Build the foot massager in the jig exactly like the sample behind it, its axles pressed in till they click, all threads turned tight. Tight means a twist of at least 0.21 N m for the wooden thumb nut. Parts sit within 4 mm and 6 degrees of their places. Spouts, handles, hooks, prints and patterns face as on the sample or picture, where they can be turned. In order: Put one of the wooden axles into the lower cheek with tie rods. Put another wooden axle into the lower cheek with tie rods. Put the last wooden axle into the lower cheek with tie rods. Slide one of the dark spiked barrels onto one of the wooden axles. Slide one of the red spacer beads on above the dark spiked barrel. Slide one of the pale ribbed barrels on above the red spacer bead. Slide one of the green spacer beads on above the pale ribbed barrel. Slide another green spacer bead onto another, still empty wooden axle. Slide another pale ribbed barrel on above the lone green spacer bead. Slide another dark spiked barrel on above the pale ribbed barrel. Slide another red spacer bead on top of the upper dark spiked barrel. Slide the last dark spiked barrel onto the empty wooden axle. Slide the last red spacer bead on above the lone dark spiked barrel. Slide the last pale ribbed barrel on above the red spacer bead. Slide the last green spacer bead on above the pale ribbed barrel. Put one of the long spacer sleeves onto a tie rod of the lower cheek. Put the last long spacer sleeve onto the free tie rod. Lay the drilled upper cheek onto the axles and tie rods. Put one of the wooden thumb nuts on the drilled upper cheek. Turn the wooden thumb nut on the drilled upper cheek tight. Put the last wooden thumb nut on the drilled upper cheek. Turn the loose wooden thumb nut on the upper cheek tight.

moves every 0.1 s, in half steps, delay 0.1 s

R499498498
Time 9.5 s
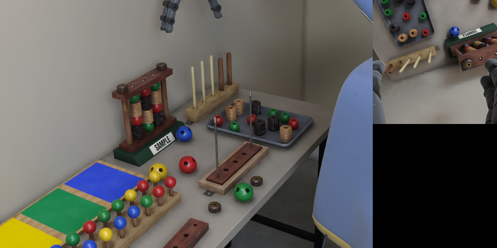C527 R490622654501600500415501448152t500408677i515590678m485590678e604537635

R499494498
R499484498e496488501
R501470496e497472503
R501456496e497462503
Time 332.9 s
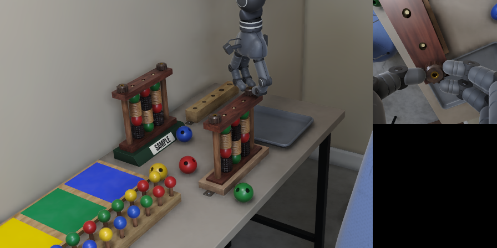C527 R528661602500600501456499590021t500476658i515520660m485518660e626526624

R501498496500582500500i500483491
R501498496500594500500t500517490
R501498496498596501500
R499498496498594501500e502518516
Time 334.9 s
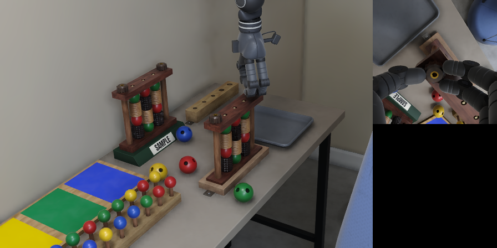C527 R527661601500600501513501401021t500475659i515520660m485517660e626542636

R502498499501594502500e505516511
R502498499501594502500
R501498498500594500500e503514510
R500498500500596500500
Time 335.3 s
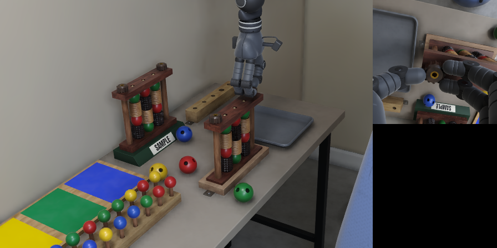C527 R527661601500600501445501417021t500475659i515520660m485517660e626544638

R499498498500594500500e503514510
R501498498500594500500
R501498498500594500500e504512509
R501498498501594502500
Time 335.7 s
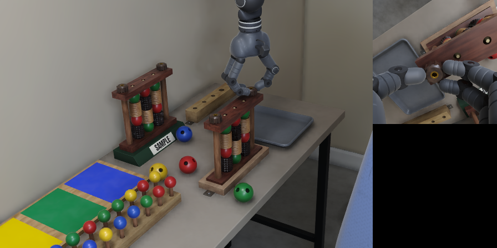C527 R527661602500600500404500473021t500475659i515520660m485517660e626547640

R501498498500596500500e502512508
R501498496500594500500
R501498496500584500500e500512508
R501498496500550500500
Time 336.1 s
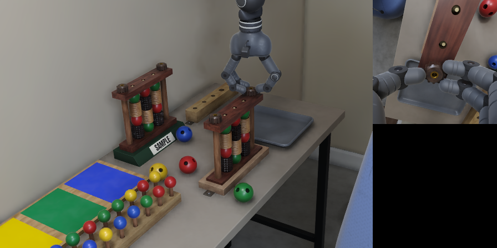C527 R528661602500600501409500542021t500475659i515520660m485517660e626549641

hold
R501498496500502500500t500515492i500484491m500486492
Rt500516492
Rt500517491i500483490m500485491
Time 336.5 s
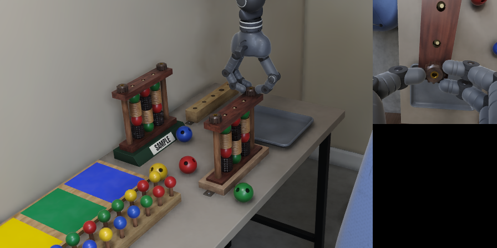C527 R528661602500600501417500555021t500475659i515520660m485517660e626550641

Rt500512494i500488494m500489494
Rt500504498i500496498m500497498
Rt500499500i500501500m500501500
Rt500497500i500502500m500502500
Rt500496500i500503500m500503500
Rt500495500i500504500m500505500
Rt500496500i500508500m500511500
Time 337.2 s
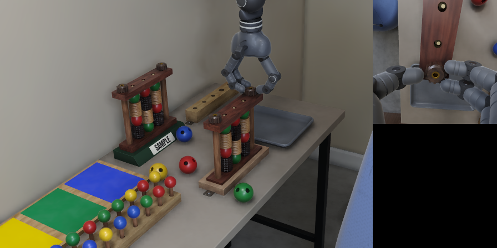C527 R528661602500600501416500555027t500472658i515523660m485520660e626550641

Rm500511499
Ri500503500m500506500
Rm500501500
Rt500501500
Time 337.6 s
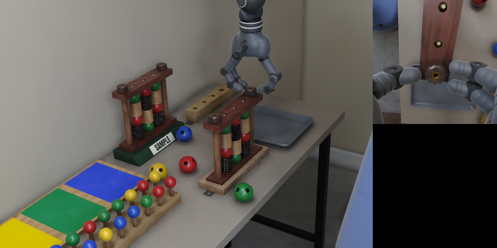C527 R528661602500600501416500555039t500469658i515529661m485530660e626550641

R499494496t500501500m500499500e503492495
R499490496500492500500e506472482
R499490496502458499500e507466480
R499494498502426499500e505480488
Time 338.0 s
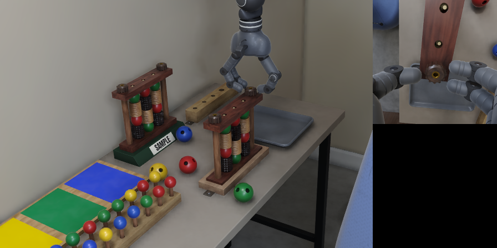C527 R528660602500600501413500549037t500469658i515529660m485529660e626546639

R500498500500410500500
R499498498500406500500e503494497
R499498498502406499500
R499496496502406499500e500488492
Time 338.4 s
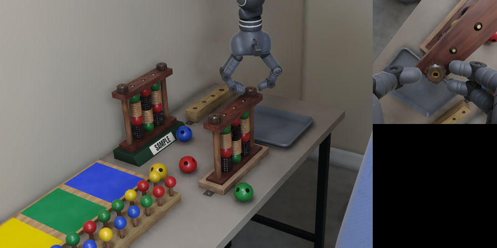C527 R527660602500600501401500484037t500470658i515529660m485529660e627543637

R499498496500406500500
R499496496500408500500e501506502
R499498498502408499500
R499498498502408499500
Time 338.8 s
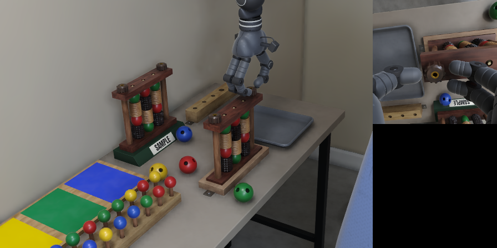C527 R527660602500600500435500424037t500470658i515529660m485529660e627541636

R499498496502406499500e499494496
R499498496502406499500
R499496496501406498500e498490492
R499498496501406498500
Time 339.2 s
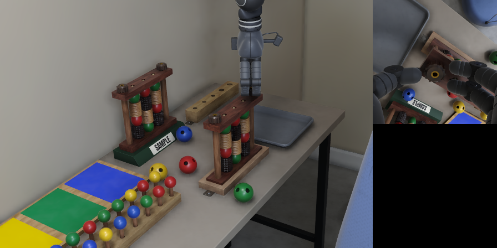C527 R527660602500600501500501400037t500470658i515529660m485529660e626540635

R499496496500406500500e502490493
R499496496500406500500
R501496496502406499500e502490493
R501500496502404499500e502490491
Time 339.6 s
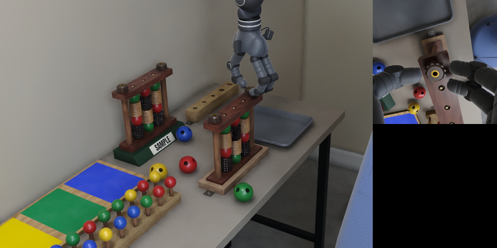C527 R527660601500600501565500424037t500470658i515529660m485529660e626537633

R499498496500404500500
R499496496500404500500e502490493
R501496498502406499500
R501498496502406499500e502488491
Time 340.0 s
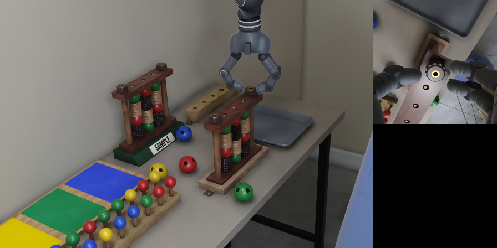C527 R527660601500600501599500486037t500470658i515529660m485529660e626534630

R501498496500406500500
R501498498500406500500e502490493
R501496498500406500500
R501496496502406499500
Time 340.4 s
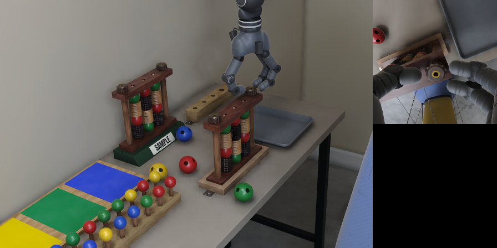C527 R527660601500600501584500554037t500470658i515529660m485529660e626531628

R501498498502406499500e499490490
R501500498502406499500
R501500498500406500500e501490489
R501500498500406500500
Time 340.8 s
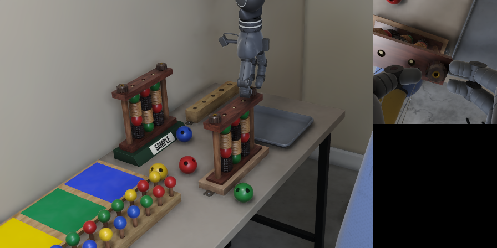C527 R527660601500600501528499596037t500470658i515529660m485529660e626528626

R501498498500406500500
R501500498502406499500e496490491
R501500498502434499500
R499498496500472500500
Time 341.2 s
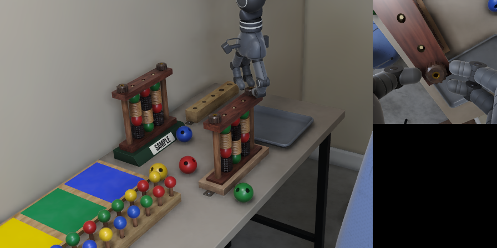C527 R528661601500600501461499592037t500470658i515529660m485529660e626525623

hold
hold
Rt500501500i500498500m500498500
Rt500505500i500495500m500495500
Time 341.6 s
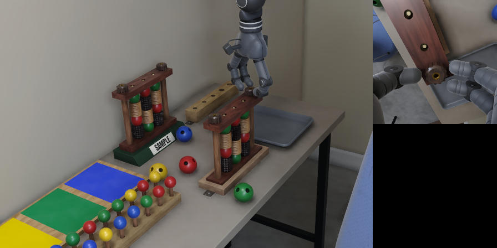C527 R528661601500600500455500589037t500470658i515529660m485529660e625525623

Ri500495500m500495500
Ri500495500m500495500
Rt500502500i500495500m500495500
Rt500502500i500495500m500495500
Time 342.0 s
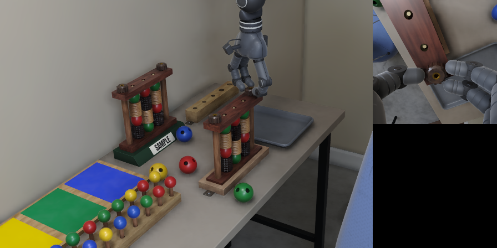C527 R528661601500600500456500590027t500474659i515523660m485524660e625525623

Rt500503500i500498500m500495500
Rt500501500i500500499m500501500
Rt500504498i500495498m500496498
Rt500511494i500489495m500490495
Rt500516490i500484492m500485492
Rt500516490m500485492
Rt500518490i500483492m500484492
R501498496500528500500e502538532
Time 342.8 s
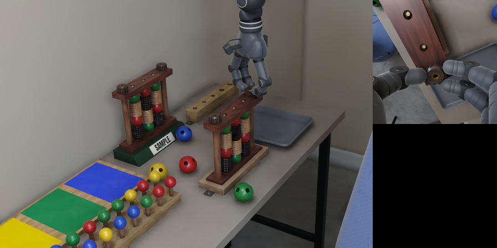C527 R528661601500600500456499590021t500477658i515520660m485520660e625525623

R501498498500568500500m500483492e507574564
R500498500500590500500
R499498498500596500500
R499498496500594500500
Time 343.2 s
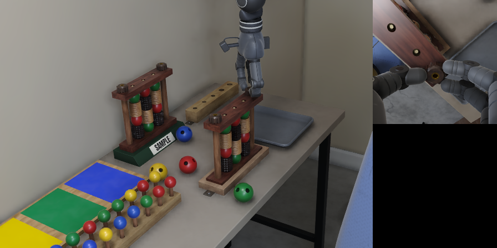C527 R528661602500600501495499600021t500477658i515520661m485520660e626534631

R499498498498594501500
R499498498498596501500e504520514
R499498498500596500500
R499498498500596500500e503514510
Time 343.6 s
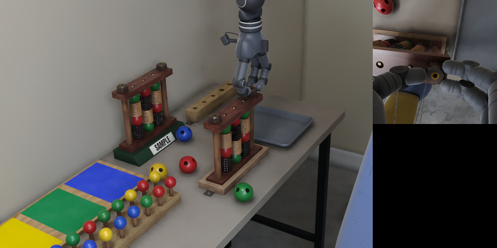C527 R527661601500600501562500579021t500477659i515520661m485520660e626538634

R499498498499594502500
R501498498501594502500e505516513
R502498499500594500500
R501498498500592500500e501514510
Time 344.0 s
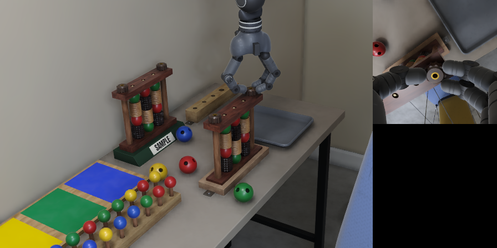C527 R527661602500600501598500518021t500477659i515520661m485520660e626541635

R499498498498590501500e505504503
R502498499498592501500e504498499
R502498499501594502500
R502498499501596502500e504512509
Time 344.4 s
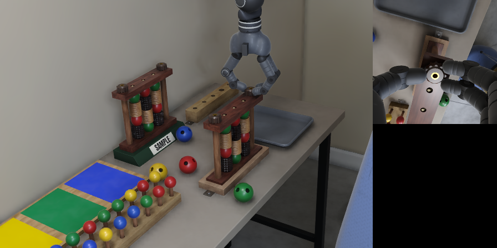C527 R527661602500600500587500451021t500477659i515520661m485520661e626541636

R502498499500594500500
R502500499500594500500
R501500498501594502500e504516509
R502498499501594502500
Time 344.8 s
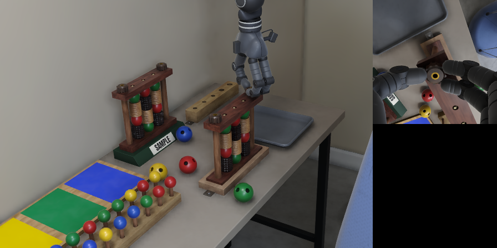C527 R527661602500600501534500406021t500477659i515520661m485520661e626544638

R504498499500596500500e504514509
R502500499500594500500
R501500498500594500500e503514510
R501500498500594500500
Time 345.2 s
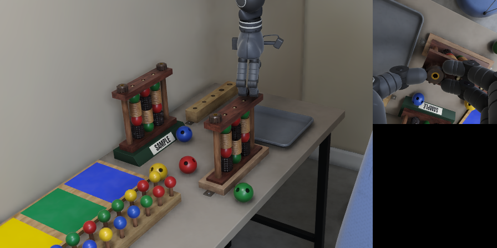C527 R528661602500600500464501407021t500477659i515520661m485520661e626546639

R501500498500594500500e503514510
R501500498501594502500
R503500497500596500500e502512508
R503500497500596500500
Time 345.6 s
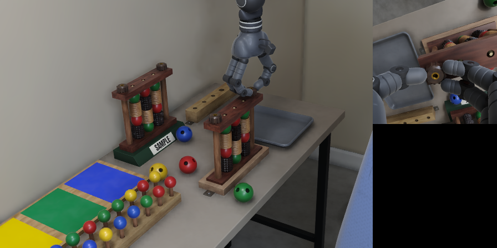C527 R528661601500600500412500453021t500477659i515520661m485520661e627549641

R501500498500594500500e500512506
R501500498500594500500
R501500498500596500500
R501500498500578500500e500512506
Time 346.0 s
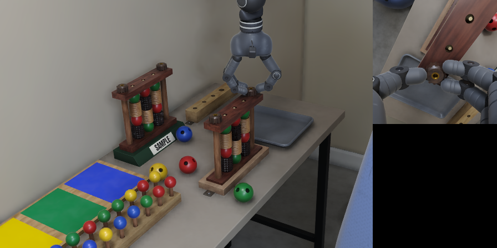C527 R528661601500600501402500522021t500477659i515520661m485520661e626551642

R501500498500540500500
hold
hold
Rt500514492i500486493m500486492
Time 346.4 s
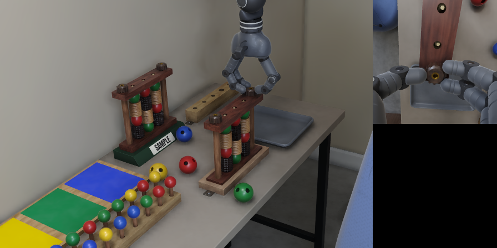C527 R528661601500600501417499555021t500477658i515520661m485520661e626552642

Rt500506498i500495498m500494498
Rt500499500i500501500m500501500
Rt500498500i500502500m500502500
Rt500496500i500503500m500504500
Rt500495500i500504500m500504500
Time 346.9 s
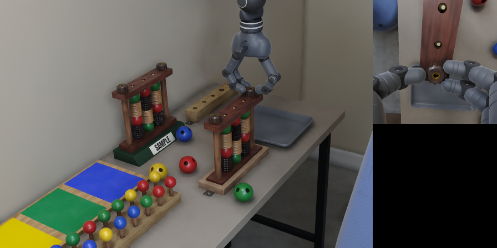C527 R528661601500600501416499555024t500475659i515522661m485522661e626552642

Rt500494500i500509500m500508500
Rt500496500i500509499m500506499
R499496498t500498500i500504499
hold
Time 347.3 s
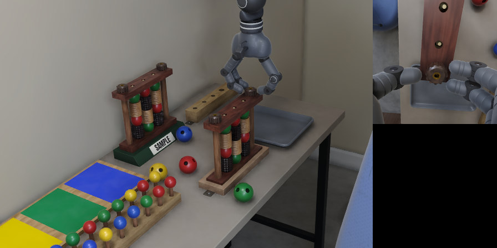C527 R528661601500600501416499555038t500469658i515530660m485529660e626552642

Ri500499500
R499494498i500499500e503494497
R499490498500496500500i500499500m500499500e505478488
R499492498500468500500e505468480
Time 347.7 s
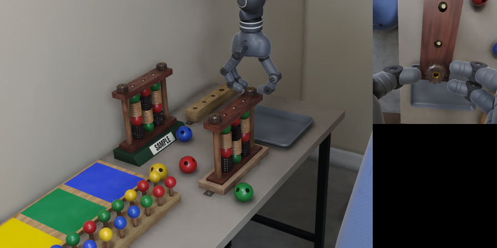C527 R528661602500600501416500555038t500469658i515530660m485530660e626551642

R499496498502434499500e505478486
R499498498502414499500
R499498498500408500500e503494495
R499498498500406500500
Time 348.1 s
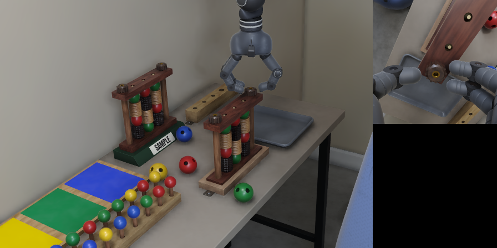C527 R528660602500600501400500507038t500469658i515529660m485529660e627546639

R499496498502406499500e500490494
R499498496502404499500
R499498496502406499500e500492494
R499498498501406498500
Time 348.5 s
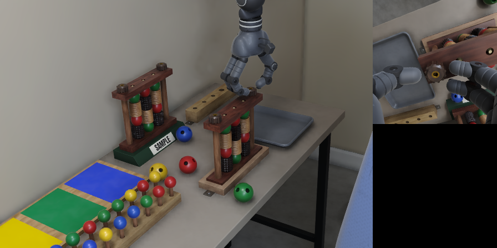C527 R527660602500600501420500440038t500469658i515529660m485529660e627543637

R499496498499408498500e501492496
R499496496500408500500e501506504
R499498496502408499500
R499498496502408499500
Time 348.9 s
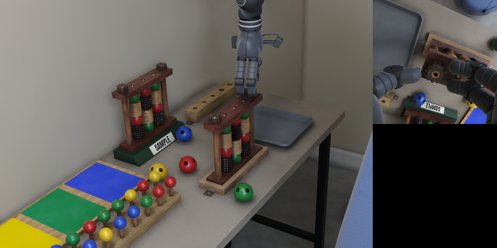C527 R527660602500600501477501403038t500469658i515529660m485529660e627541636

R497496497500406500500e501492496
R499496496500406500500
R501498496502406499500e502492493
R501500496502406499500
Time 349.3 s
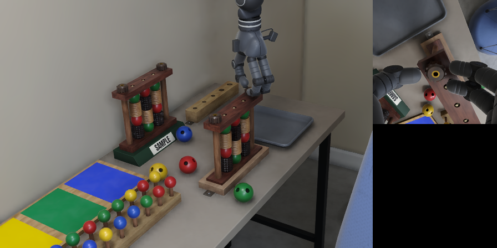C527 R527660602500600500547500412038t500469658i515529660m485529660e626540635

R499498496502406499500e500490494
R499496496500406500500
R501496496500406500500e502490493
R501498498502406499500
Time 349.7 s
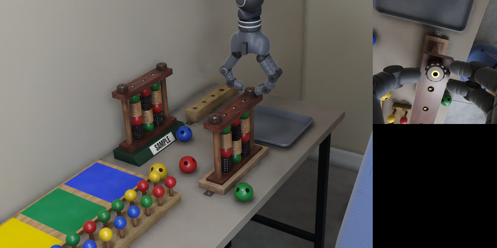C527 R527660601500600500593500464038t500469658i515529660m485529660e626537633

R501496496502406499500e502490491
R501498496500406500500
R501498498500406500500e502490491
R501498498502406499500
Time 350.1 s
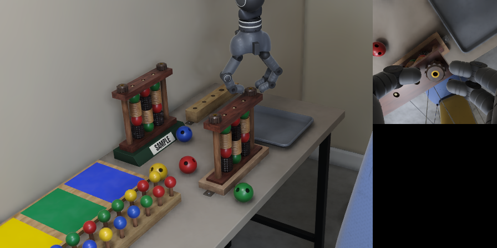C527 R527660601500600500594500534038t500469658i515529660m485529660e626535631

R501496496502406499500
R501498496500408500500e502492493
R501498498500404500500
R501498498502404499500
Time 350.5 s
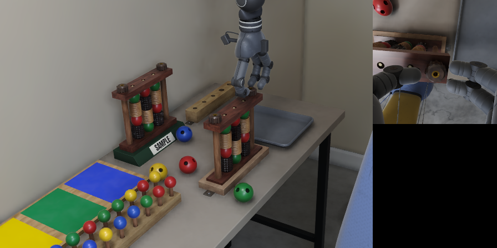C527 R527660601500600501557499582038t500469658i515529660m485529660e626532628

R501500498502406499500e500490492
R501500498500406500500
R501500498500404500500e499490490
R502500499502424499500
